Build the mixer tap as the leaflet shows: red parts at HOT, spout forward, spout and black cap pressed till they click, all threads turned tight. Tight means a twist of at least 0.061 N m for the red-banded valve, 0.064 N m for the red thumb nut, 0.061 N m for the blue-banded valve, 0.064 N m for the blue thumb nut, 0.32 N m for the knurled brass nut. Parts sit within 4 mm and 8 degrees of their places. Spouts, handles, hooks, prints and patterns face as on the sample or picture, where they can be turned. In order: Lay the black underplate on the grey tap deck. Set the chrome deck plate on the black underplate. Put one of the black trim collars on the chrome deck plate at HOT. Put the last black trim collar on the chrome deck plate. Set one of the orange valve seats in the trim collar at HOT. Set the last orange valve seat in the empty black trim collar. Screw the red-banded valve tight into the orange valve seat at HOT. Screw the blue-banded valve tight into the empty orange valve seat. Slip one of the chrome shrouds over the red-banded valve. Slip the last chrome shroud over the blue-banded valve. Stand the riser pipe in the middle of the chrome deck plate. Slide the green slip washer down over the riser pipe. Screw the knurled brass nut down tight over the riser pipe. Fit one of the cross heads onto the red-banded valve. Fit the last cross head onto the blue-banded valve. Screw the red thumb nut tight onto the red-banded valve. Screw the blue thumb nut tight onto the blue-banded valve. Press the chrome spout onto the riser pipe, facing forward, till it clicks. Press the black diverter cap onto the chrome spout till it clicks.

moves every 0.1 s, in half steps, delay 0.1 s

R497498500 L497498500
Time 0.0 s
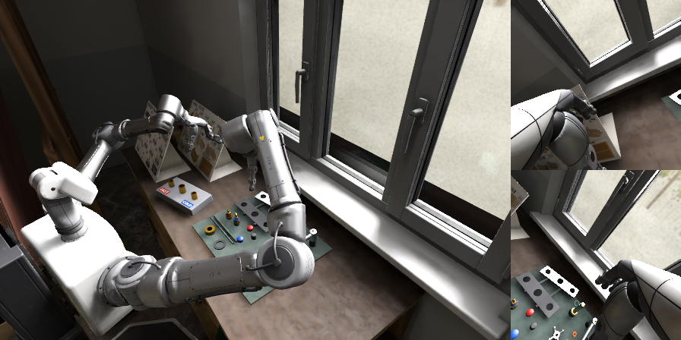C535 R497643445500600500563500577104t509490633i525612635m507613635r489613631e507632353 L432663539500600500437500423104t509510633i525388635m506387635r489387631e335649536

R497494500 L497494500
R497482500e501484504 L497482500e503486500
R497466497e501468502 L499466498e503470500
R497452497e501458504 L497452497e503458500
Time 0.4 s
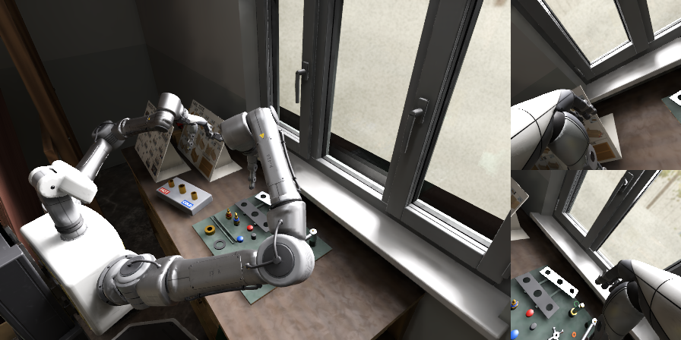C535 R497639445500600500563500577104t509490633i525612635m507613635r489613631e507628353 L432659539500600500437500423104t509510633i525388635m506387635r489387631e335645536

R497444497e499456508 L497446497e504454499
R497452500e501460507 L497454500e504460499
R497460500e502462506 L497458500e503464500
R497460500e501460504 L497458500e503462500
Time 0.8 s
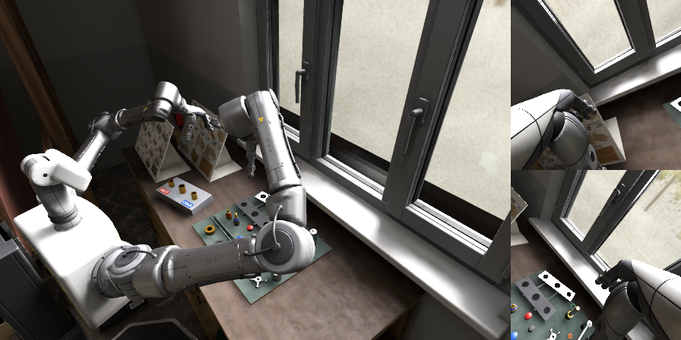C535 R497629445500600500563500577104t509490633i525612635m507613635r489613631e507619353 L432649539500600500437500423104t509510633i525388635m506387635r489387631e336635535

R497458500e501460504 L497458500e503462500
R497458500e501462504 L496460498e503464500
R497460500e501464504 L497462497e503464500
R499468498e503468500 L499468498e501468502
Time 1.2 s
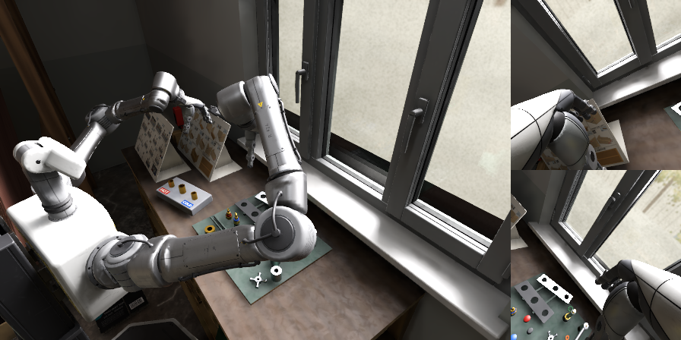C535 R497620445500600500563500577104t509490633i525612635m507613635r489613631e507610353 L432640539500600500437500423104t509510633i525388635m506387635r489387631e336627535

R499482498e503478497 L497482500e500480503
hold
hold
R497498500
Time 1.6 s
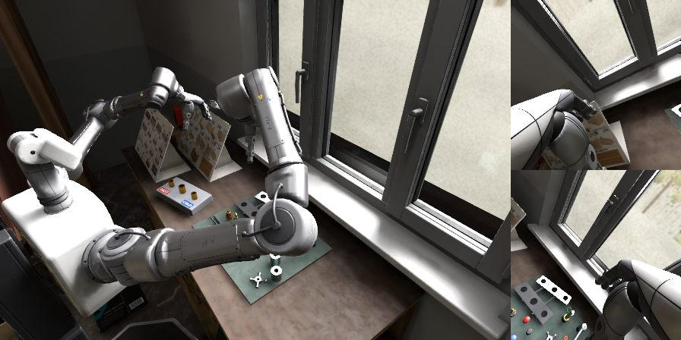C535 R497618445500600500563500577104t509490633i525612635m507613635r489613631e507607353 L432638539500600500437500423104t509510633i525388635m506387635r489387631e335624536

L499496498
hold
B498496499
B494486496
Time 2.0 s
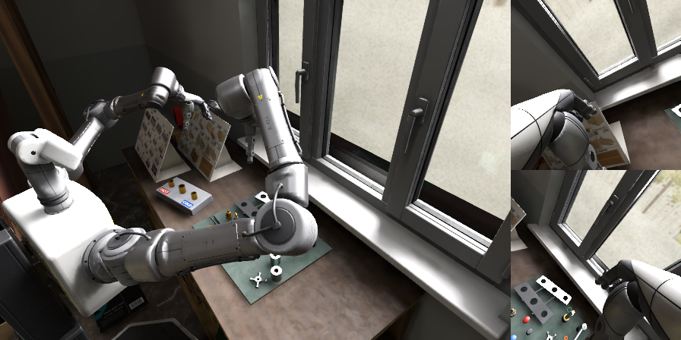C535 R497618445500600500563500577104t509490633i525612635m507613635r489613631e508607352 L432638538500600500437500423104t509510633i525388635m506387635r489387631e336624535

B488474492
B483462488
B479453485
B477447483
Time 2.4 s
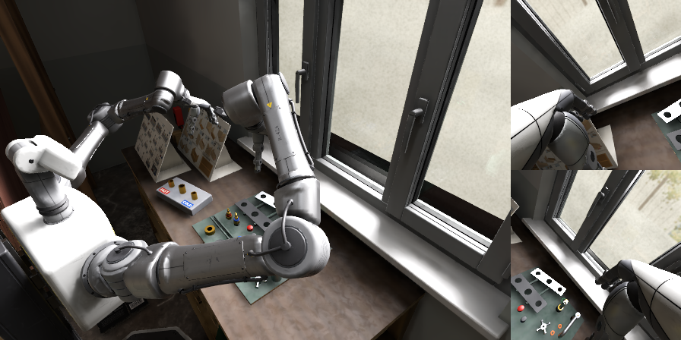C535 R507618425500600500566500575104t509490633i525612635m507613635r489613631e514607331 L445638520500600500434500425104t509510633i525388635m506387635r489387631e349624521

B475445482
B475445483
B477448484
B480454485
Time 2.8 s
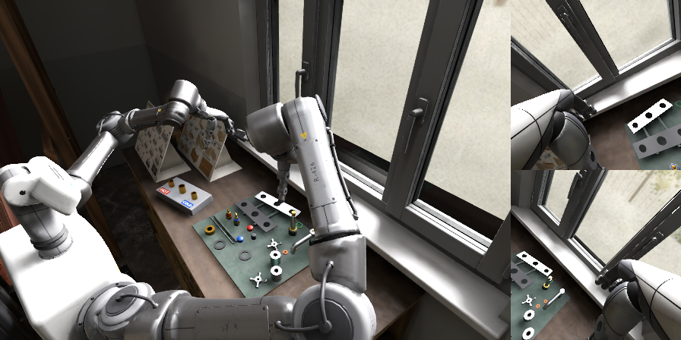C535 R520618393500600500570500572104t509490633i525612635m507613635r489613631e522607301 L464638492500600500430500428104t509510633i525388635m506387635r489387631e367624498

B483463487
B488474491
B494486496
hold
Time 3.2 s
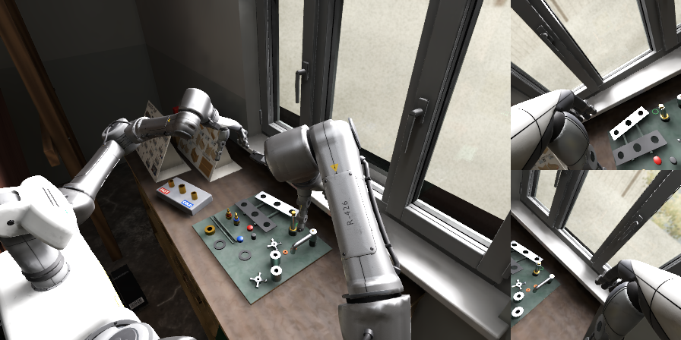C535 R527618376500600500572500570104t509490633i525612635m507613635r489613631e526606285 L473638477500600501428500430104t509510633i525388635m506387635r489387631e375624486

hold
hold
hold
hold
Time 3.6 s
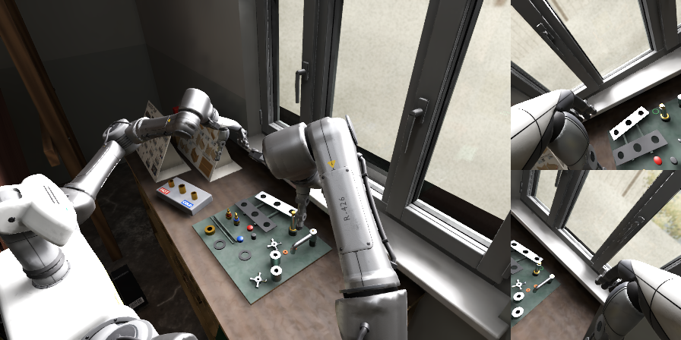C535 R526618378500600500572500570104t509490633i525612635m507613635r489613631e526607284 L472638478500600500428500430104t509510633i525388635m506387635r489387631e376624486

hold
hold
hold
hold
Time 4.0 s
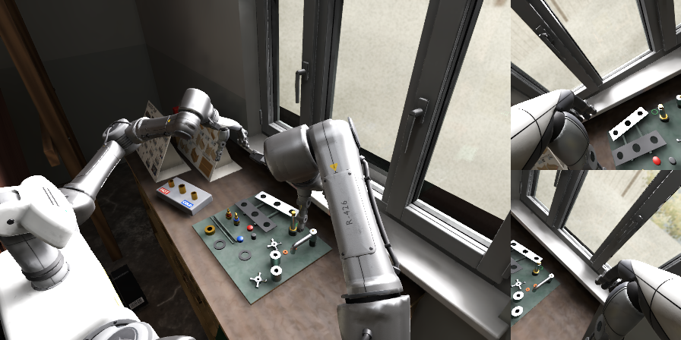C535 R526618378500600500572500570104t509490633i525612635m507613635r489613631e526607284 L472638478500600500428500430104t509510633i525388635m506387635r489387631e376624486

hold
E508500
E531500
E558500
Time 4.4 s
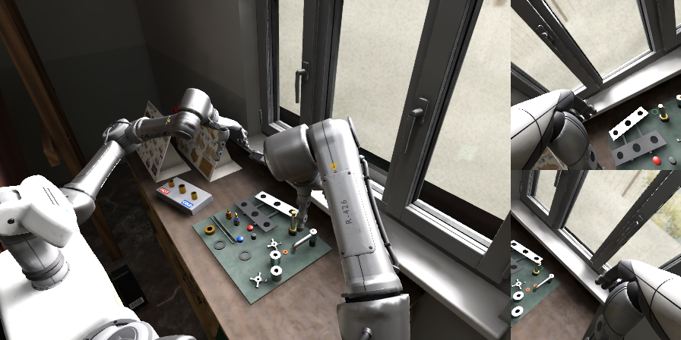C535 R526618377500600500572500570104t509490633i525612635m507613635r489613631e526607284 L472638478500600500428500430104t509510633i525388635m506387635r489387631e376624486

E575500
E571500
E547500
hold
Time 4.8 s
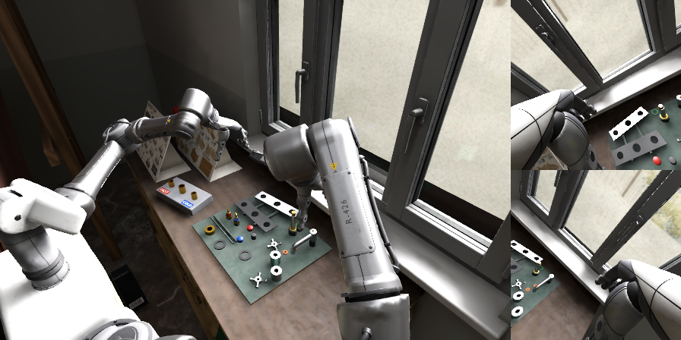C535 R526618377500600500572500570104t509490633i525612635m507613635r489613631e526607284 L472638478500600500428500430104t509510633i525388635m506387635r489387631e376624486

hold
hold
hold
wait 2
R510498479500506500500 L504520504500502500500t500498501i500502501m500502500r500502500
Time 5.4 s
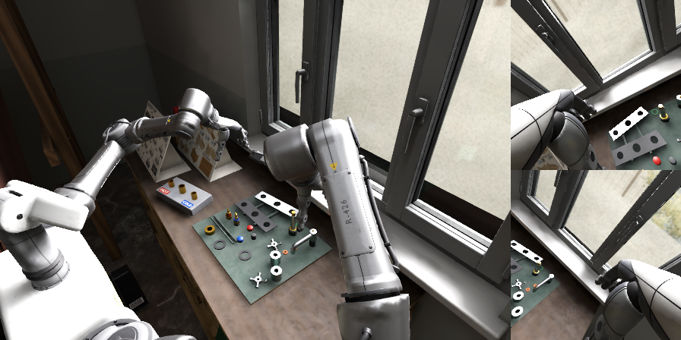C535 R526618377500600500572500570104t509490633i525612635m507613635r489613631e526607284 L472638478500600500428500430104t509510633i525388635m506387635r489387631e376624486

R524498459500512500500 L513544512500504500500t501495501i500505501m500506500r500506500
R538498437500518500500 L521568519500506500500t501492500i500508500m500509500r500509500
R546498421500524500500 L525584523500508500500t502490500i500508499m500510500r500510500
R546498412500526500500 L528592524499508498500t502490500m500510500r500510500
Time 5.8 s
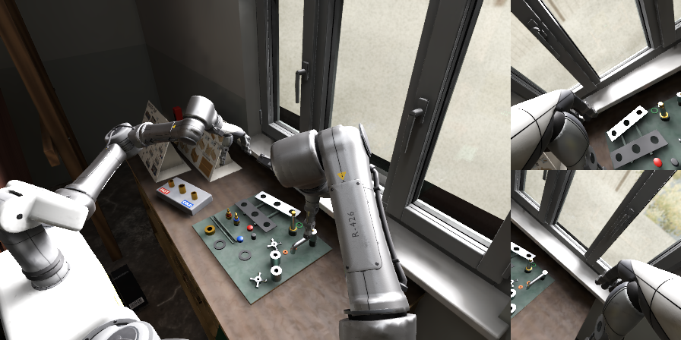C535 R533618367499600500579500562104t509490633i525612635m507613635r489613631e522608273 L476649481499600500426499433091t510503634i525396637m506395635r489394631e376632487

R543498407499528498500 L529592526501508497500t501494500i500506499m500505500r500505500
R538498405499528498500 L527590527502508499500t501495500i500505500m500505500r500505500
R533498405500526500500 L523586524500508500500t501496500i500506500m500505500r500505500e508548498
R528498408500526500500 L519568520499506498500t500489500i500506501m500504500r500504500e504534498
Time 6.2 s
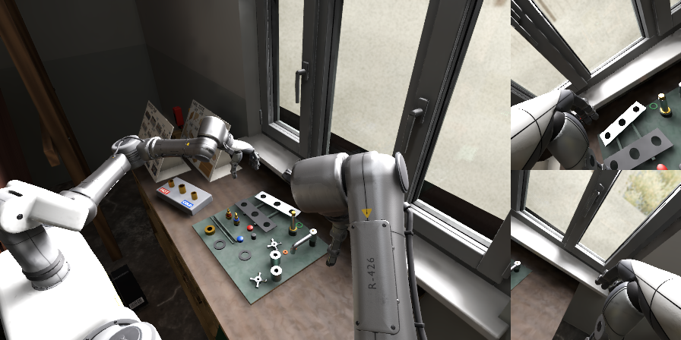C535 R543618347500600501590500544104t509490633i525612635m507613635r489613631e513608257 L483670487499600500422499438074t511494634i525404635m506403635r489403631e378644487

R522498413499524498500 L512544514501504497500t500499500i500502500m500501500r500501500e504524498
R514496430497518499500 L505522506t500501500m500501500r500501500e504516498
R507496452498512501500 Le502506499
R504498476500508500500
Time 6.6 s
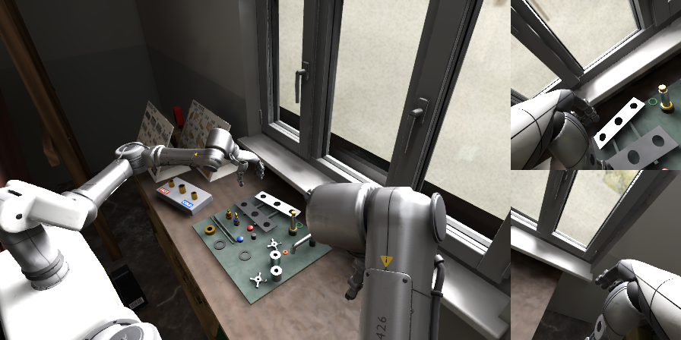C535 R547618330499600501595500530104t509490633i525612635m507613635r489613631e505608247 L485678489500600500420500440068t512491634i525407635m506406635r489406631e378647487

hold
hold
L496498500
hold
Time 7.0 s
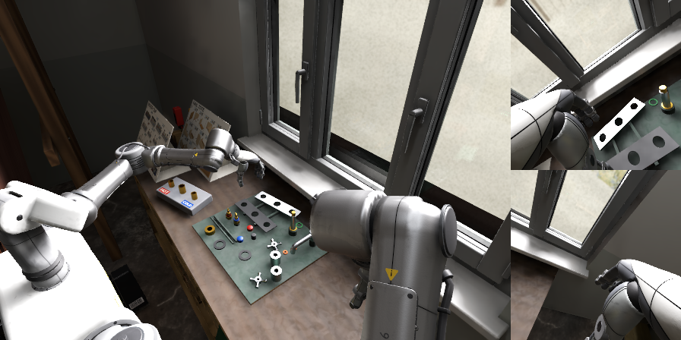C535 R548618328500600501596500527104t509490633i525612635m507613635r489613631e504608246 L486678489500600500420500440069t512492634i525406635m506407635r489406631e378647487

hold
R496496500
R494496501 L496496500
hold
hold
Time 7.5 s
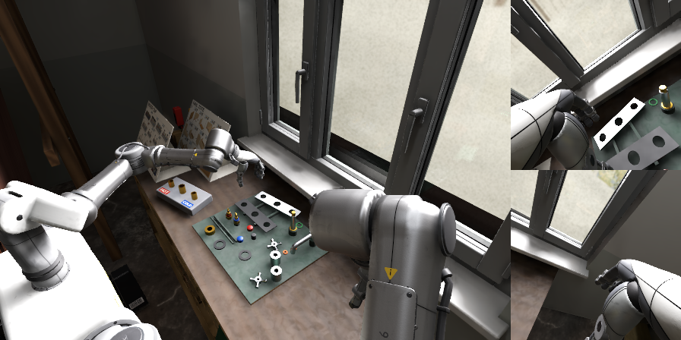C535 R548618328500600501596500527104t509490633i525612635m507613635r489613631e504608246 L485678489500600500420500440069t512492634i525406635m506407635r489406631e378647487

hold
L497522499
L497548499
L497574499
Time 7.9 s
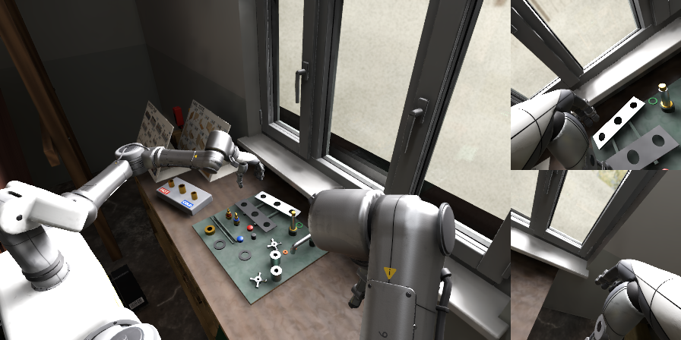C535 R548618328500600501596500527104t509490633i525612635m507613635r489613631e504608246 L485685489500600500420500440069t512492634i525406635m506407635r489406631e377650487

L497590499500502500500
L499598498
L499594498
L497572499
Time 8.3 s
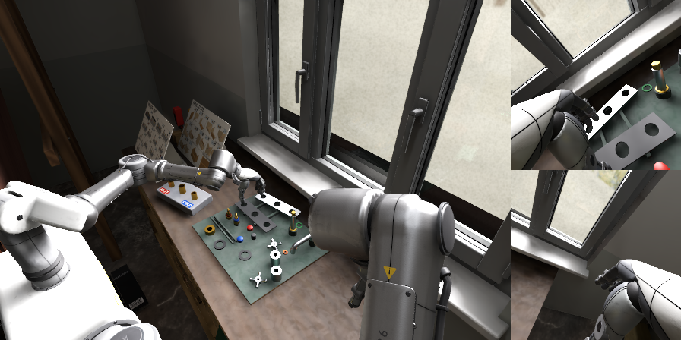C535 R548618328500600501596500527104t509490633i525612635m507613635r489613631e504608247 L486706489499600500420499441069t512492634i525406635m506407635r489406631e376662485

L497550499
L497524499
hold
hold
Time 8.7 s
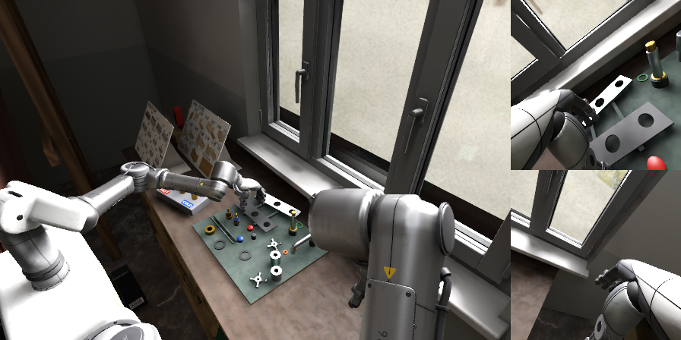C535 R548618328500600501596500527104t509490633i525612635m507613635r489613631e504608246 L486710489500600500420500441069t512492634i525406635m506407635r489406631e376666484

hold
L506512490
L515526481
R497498499 L513532482
L509532487e512516492
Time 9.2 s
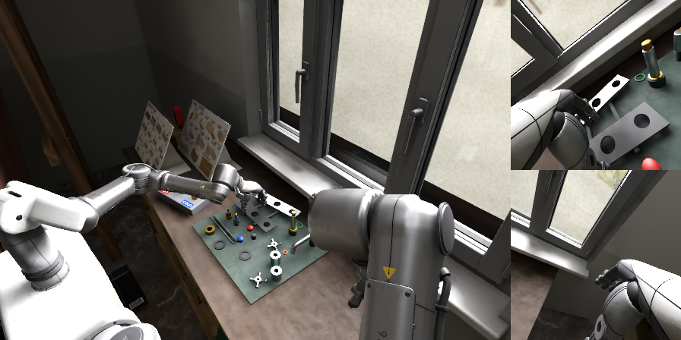C535 R548618328500600501596500527104t509490633i525612635m507613635r489613631e504608246 L488715486500600500420500441069t512492634i525406635m506407635r489406631e379669483

L502530495
L499526498
L497516499
hold
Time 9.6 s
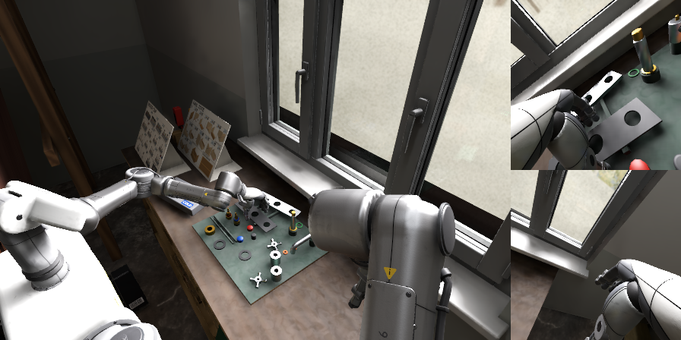C535 R548618328500600501596500527104t509490633i525612635m507613635r489613631e504608246 L489721485500600500420500441069t512492634i525406635m506407635r489406631e379672482

hold
hold
Lt501497500i500504500m500503500r500504500
Lt501495500i500506500m500505500r500505500
Lm500505500r500505500
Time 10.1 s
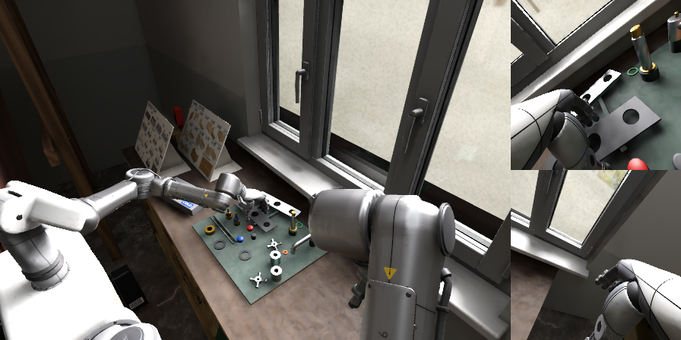C535 R548618328500600501596500527104t509490633i525612635m507613635r489613631e504608246 L489721485500600500420500441066t512490634i525409635m506408635r489408631e379672482

Lt501495500i500505500m500505500r500505500
Lt501496500i500505500m500505500r500505500
Lt501496500i500505500m500505500r500505500
Lt500501500i501500500m501500500r500505500
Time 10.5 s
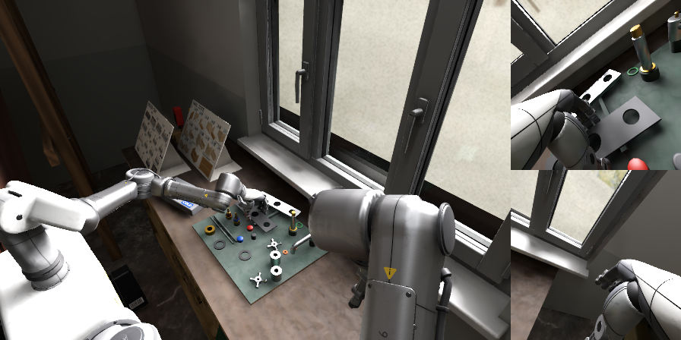C535 R548618328500600501596500527104t509490633i525612635m507613635r489613631e504608246 L489721485500600500420500441055t513486634i525414635m506414635r489415631e379672482

Lt500492500i500502500m500501500r500501500
Lt501484498i499506499m500502499r500501500
Lt501479497i499510499m500505499r500503499
Lt501482498
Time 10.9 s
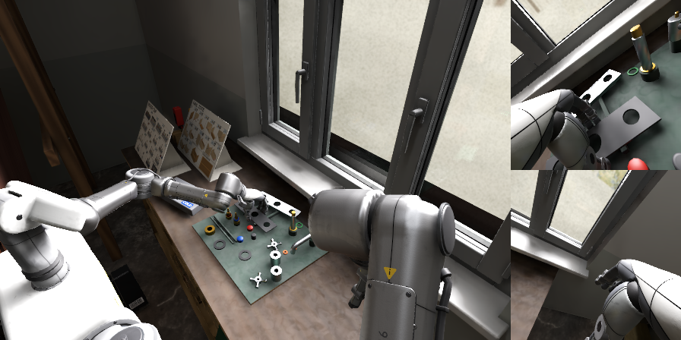C535 R548618328500600501596500527104t509490633i525612635m507613635r489613631e504608246 L489721485500600500420500441054t513484634i525415635m507414635r489415632e379672482

Lt501481497i499512498m500508498
Lt501481497
Lt501481497
Lt501480497i500511499m500506499
L497492499t501480497r500503500
L497482499t501480497
L494464501t501480497
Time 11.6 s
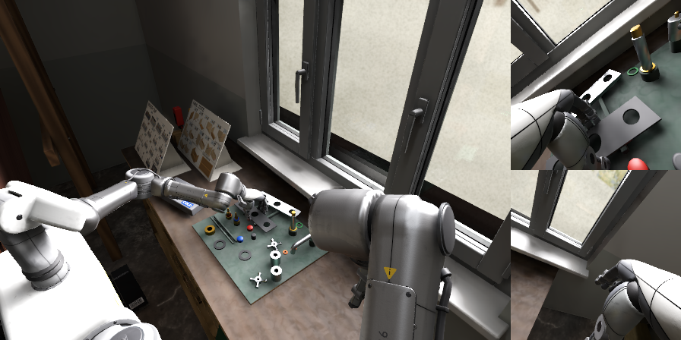C535 R548618328500600501596500527104t509490633i525612635m507613635r489613631e504608246 L489720485500600500420500440053t513485634i525416635m507415635r489416631e379671482

L490446503t501480497
L476432510500498500500t501480497
L456422520500496500500t500480497
L435436530500494500500t500480497e443456520
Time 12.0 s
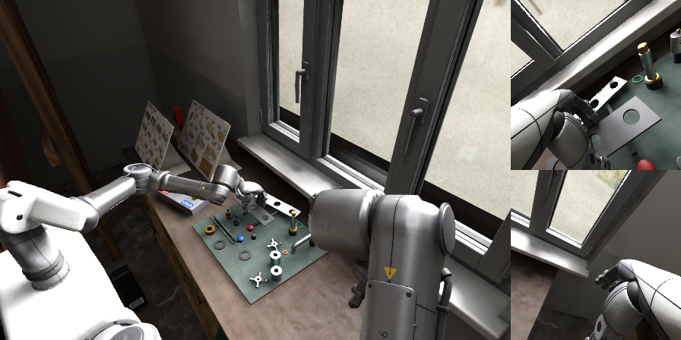C535 R548618328499600501596500527104t509490633i525612635m507613635r489613631e504608246 L485708487500600500420500440053t513485634i525416635m507415635r489416631e375664485

L417466539500492500500t500480497e426466517
L406490545500492500500t500480497
L403500544498492501500t500480497
L403500544498492501500t500480497
